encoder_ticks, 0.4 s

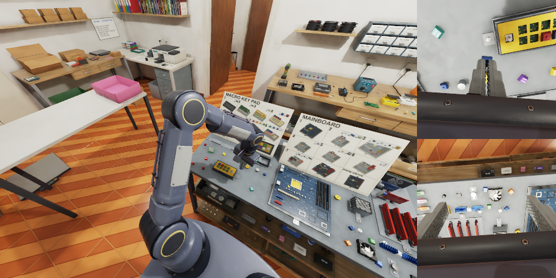R joints 18 -1 -16 91 -17 80 -32, 316 -478 268, 0 0 -100, 0 100 0, 110. L joints -15 39 4 96 -27 55 18, 472 92 93, 0 0 -100, 30 95 0, 3. Torso joints 540. Base. Camera 42 39 695, 60 35 -71, 50 -86 0
2248,2035,1868,3080,1852,2953,1685,110,1880,2487,2095,3144,1744,2671,2257,3,540,0,0,2048

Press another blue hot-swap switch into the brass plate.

2248,2035,1868,3080,1852,2953,1686,110,1970,2447,2046,3189,1753,2618,2311,0,540,0,0,2048
